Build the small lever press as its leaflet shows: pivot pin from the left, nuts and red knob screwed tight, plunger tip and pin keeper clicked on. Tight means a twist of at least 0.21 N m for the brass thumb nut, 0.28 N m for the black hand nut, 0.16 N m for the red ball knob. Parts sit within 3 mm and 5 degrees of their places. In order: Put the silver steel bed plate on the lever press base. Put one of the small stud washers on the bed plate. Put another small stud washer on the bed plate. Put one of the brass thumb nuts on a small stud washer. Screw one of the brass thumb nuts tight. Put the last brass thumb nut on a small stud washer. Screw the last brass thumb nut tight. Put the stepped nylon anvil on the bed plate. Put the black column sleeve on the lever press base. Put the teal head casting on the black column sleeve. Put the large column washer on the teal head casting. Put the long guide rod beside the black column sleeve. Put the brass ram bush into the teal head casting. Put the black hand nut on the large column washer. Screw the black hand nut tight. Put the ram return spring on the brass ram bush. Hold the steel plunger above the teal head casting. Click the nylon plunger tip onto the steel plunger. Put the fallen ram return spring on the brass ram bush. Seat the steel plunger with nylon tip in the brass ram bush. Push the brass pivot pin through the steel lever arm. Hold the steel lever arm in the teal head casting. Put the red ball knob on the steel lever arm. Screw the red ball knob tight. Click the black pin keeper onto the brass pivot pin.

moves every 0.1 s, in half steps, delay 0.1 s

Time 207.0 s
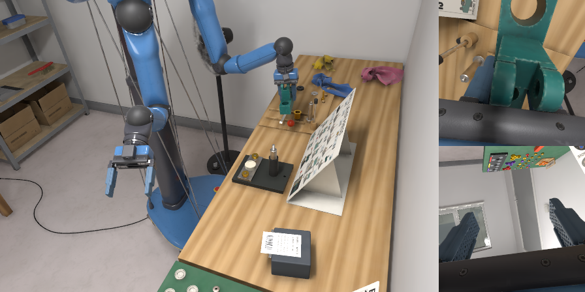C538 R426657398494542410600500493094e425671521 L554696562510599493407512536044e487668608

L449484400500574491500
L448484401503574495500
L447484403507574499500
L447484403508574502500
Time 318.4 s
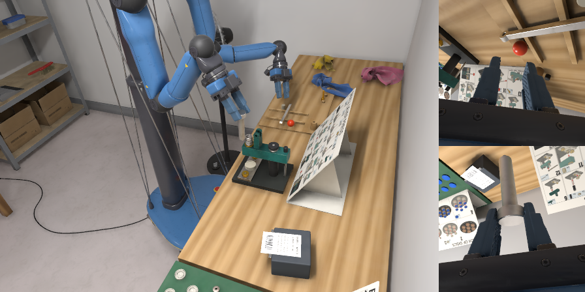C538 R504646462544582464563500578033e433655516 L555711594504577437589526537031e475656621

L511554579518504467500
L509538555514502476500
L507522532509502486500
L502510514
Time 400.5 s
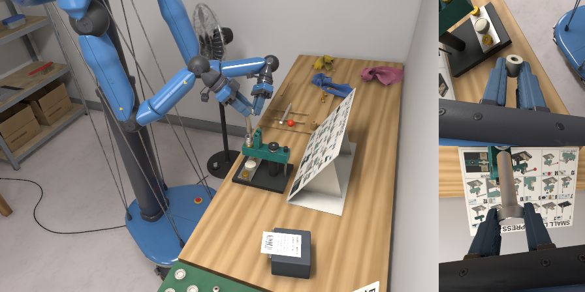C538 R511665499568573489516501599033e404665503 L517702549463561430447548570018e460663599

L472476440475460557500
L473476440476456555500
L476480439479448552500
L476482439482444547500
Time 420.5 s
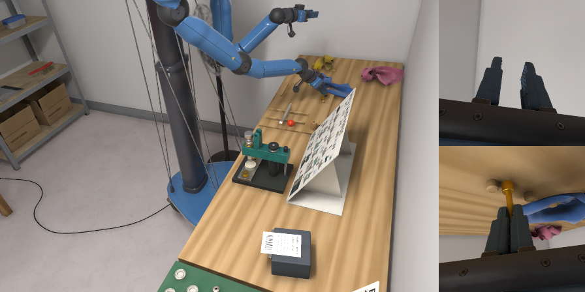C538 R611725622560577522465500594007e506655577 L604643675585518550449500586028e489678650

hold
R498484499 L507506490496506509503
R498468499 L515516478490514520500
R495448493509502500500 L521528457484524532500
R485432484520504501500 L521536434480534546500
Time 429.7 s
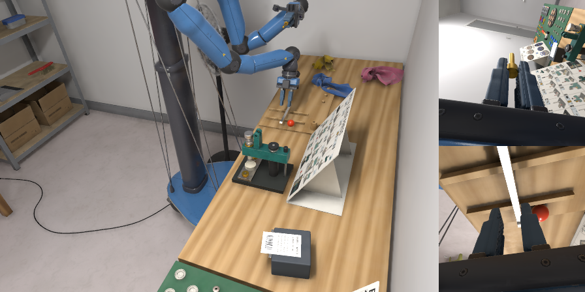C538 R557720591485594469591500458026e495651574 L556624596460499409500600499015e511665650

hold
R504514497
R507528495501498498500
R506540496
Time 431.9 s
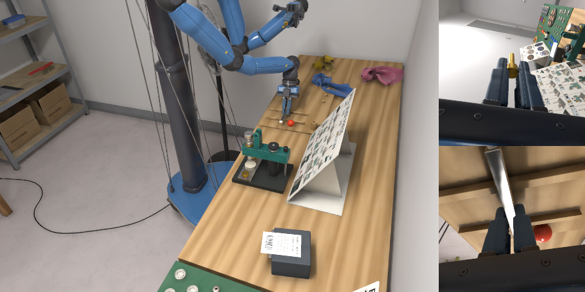C538 R558730591486594469592500460011e498649575 L556625596460499409500600499015e511665650

R499470502
R499480502
hold
hold
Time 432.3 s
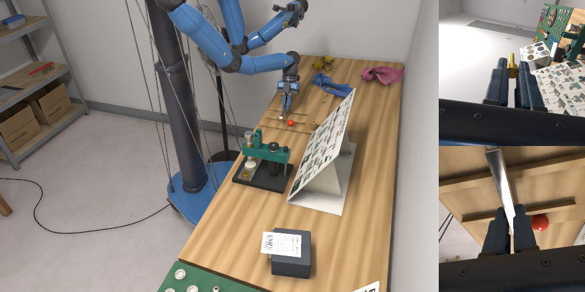C538 R558726591486594469592500460011e496650574 L556624596460499409500600499015e511665650

B499500500
B492495500
B481488500
B472482500
B470482500
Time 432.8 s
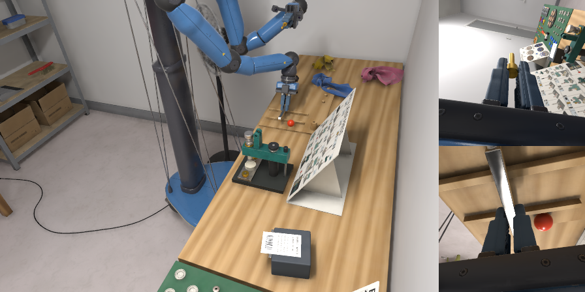C538 R555726590485594469592501460011e492650574 L554625596459499409499600499015e506665649

B476485500
B488493500
hold
hold
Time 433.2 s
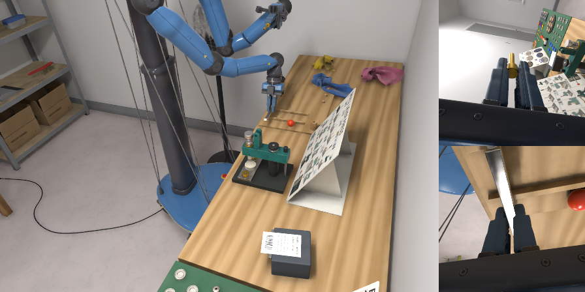C538 R539725588487594469592499460011e480650572 L536623594460500408501600500015e494665647

hold
hold
hold
hold
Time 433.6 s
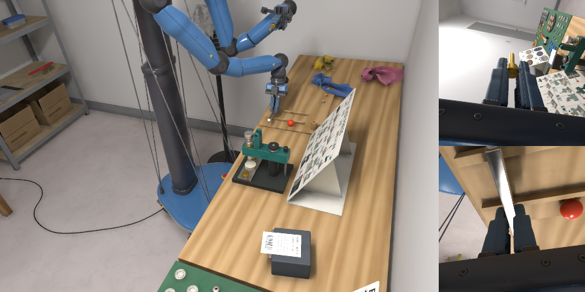C538 R544726589486594469592501460011e481650572 L543625595459499409499600499015e495665648

hold
hold
hold
R497490488500494500500
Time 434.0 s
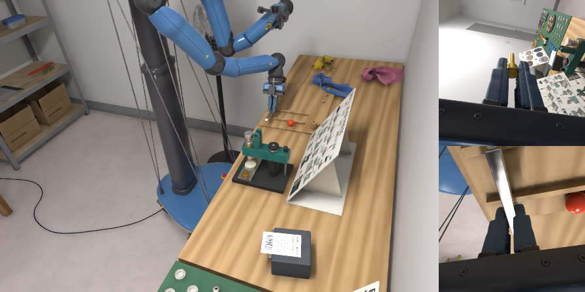C538 R541725589487594469592500460011e480650572 L539624594460500409500600499015e495665648

R483476472500486500500
R469460449500474500500
R463446429500464500500 L491498496
R460440418499458502500 L494508484
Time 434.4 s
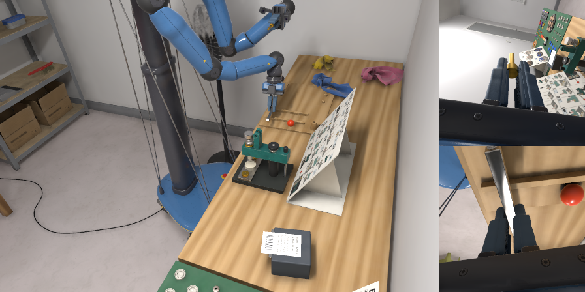C538 R539721583490594468596500471011e473656567 L541625594459499409500600499015e495665648

R458438413497456501500 L497520470
R459438411497454501500 L495534446
R458440408497452501500 L488546423
R454442407497452501500 L483556412
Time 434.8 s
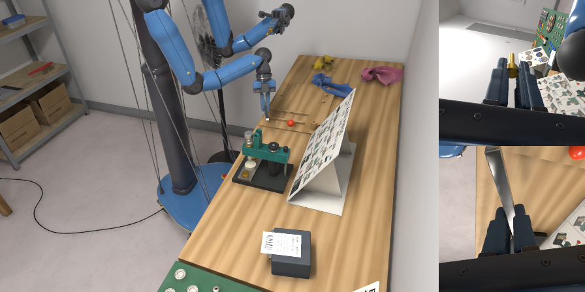C538 R530707564502594467600500504011e455663556 L539629587459499409500600499015e492665647

R453442408497452501500 L483564407
R453444408497452501500 L483568407
R456446408497452501500 L484570410
R456446408497452501500 L487574412
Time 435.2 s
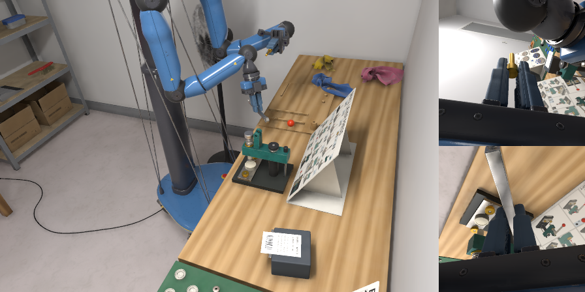C538 R520694543514594469592500540011e438666550 L536642567459499409499600499015e488665645

R455446409499452502500 L486578413
R455448409500452500500 L486578415503500499500
R454454407498452499500 L487580416
R455468409497452501500 L488582419
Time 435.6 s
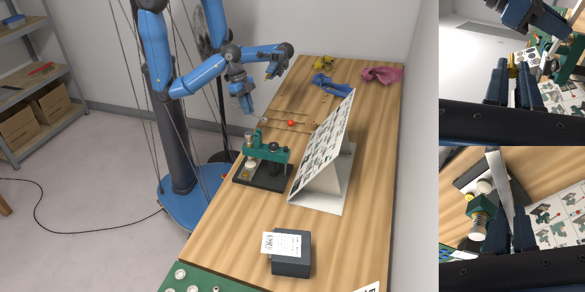C538 R510683523524594477570499571011e428666551 L533659547459499409499600500015e489665642

R458482417497456501500 L487584421
R470494439498468499500 L487582421
R482502460498480499500 L487576422
R492504480499490502500 L484558428
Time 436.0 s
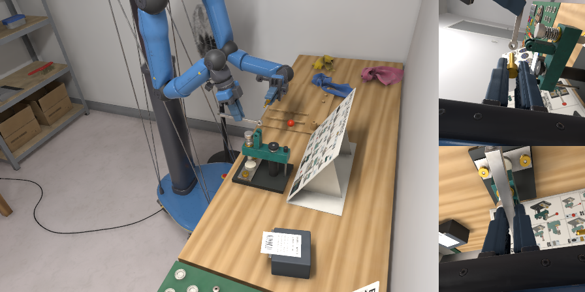C538 R502678506531594485545500590011e429665554 L530678529459500409499600500015e495663634

R496500494 L482540436
L483520452
L488506470
L494498486
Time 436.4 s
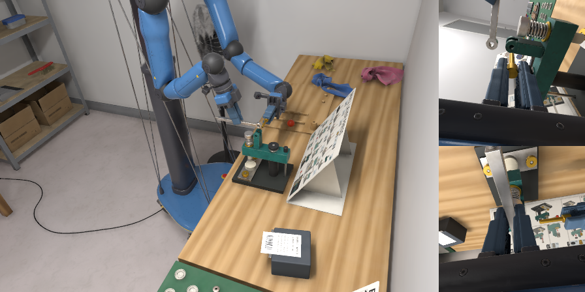C538 R501679503530594486540500591011e429666554 L527688515459500409499600500015e500660625

hold
hold
hold
hold
hold
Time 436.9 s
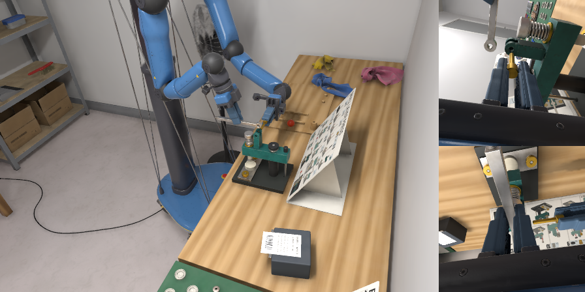C538 R501679503530594486541500591011e429666554 L526688513459500409500600501015e500660624

R498498499
hold
hold
hold
R495504502499500497500
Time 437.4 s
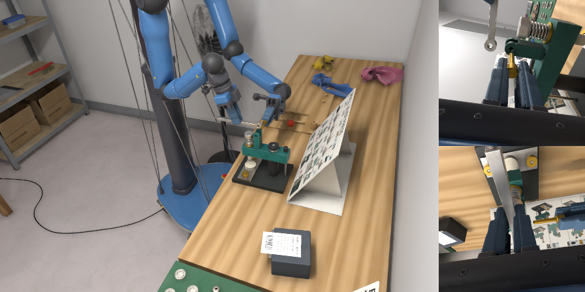C538 R500679503530594486541500591011e430666554 L526688513459500409500600500015e500660624

R491508505
R493512505
R496514503
R499514502
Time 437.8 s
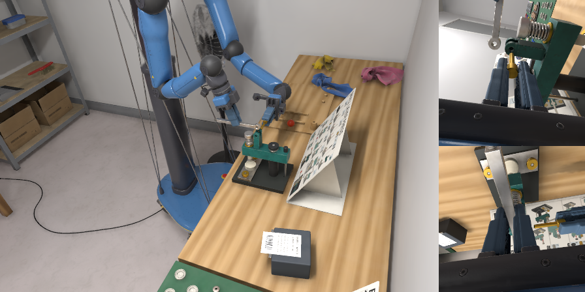C538 R499681504531594486541500591011e427665556 L526687513459500409500600500015e500660624

R500512500
R500512500
R500514500
R499516502
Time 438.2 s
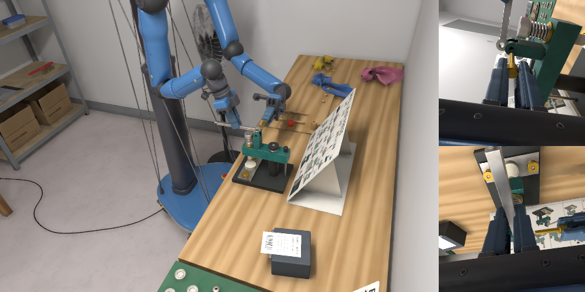C538 R499685504531594486541500591011e425665557 L526688513459500409500600501015e500660624

R497514501
R498512499
R500508500
hold
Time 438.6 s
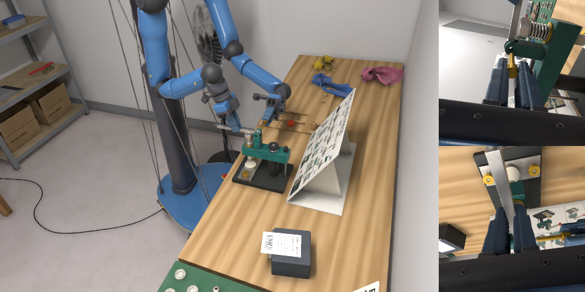C538 R499688504531594486541500591011e424665558 L526687513459500409500600500015e500660624

hold
hold
L494498495498502499500
L492498489
L492498489500502500500
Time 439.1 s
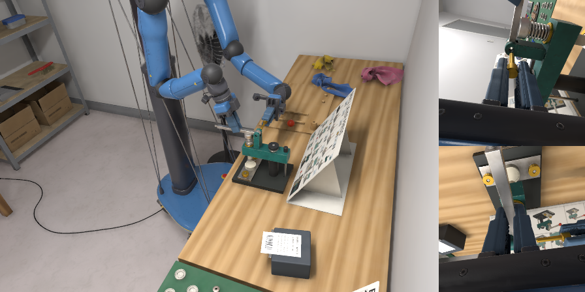C538 R499688504531594486541500591011e424665558 L525687513459500409500600500015e500660623

L494498490
hold
hold
hold
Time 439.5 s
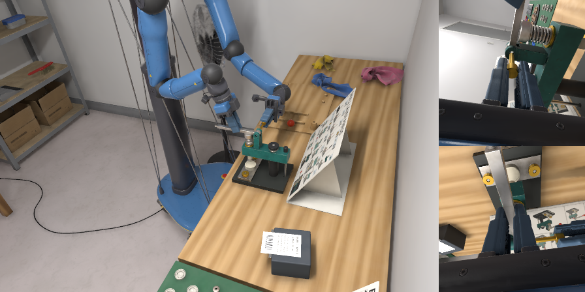C538 R499688504531594486541500591011e424665558 L524687511458500409500600500015e501659622

L498500499
L496500494
L495498491
L495498491
L495500491
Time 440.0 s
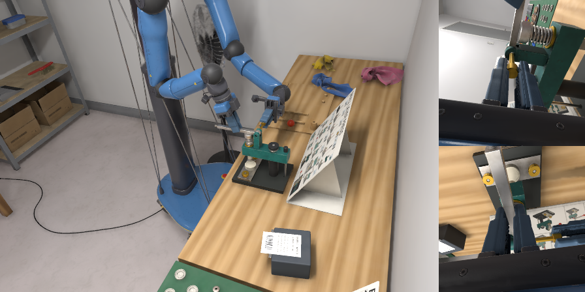C538 R499688504531594486541500591011e424665558 L524687509458500409500600500015e501659621

L495500491
L495498491
L495498491
L495498491
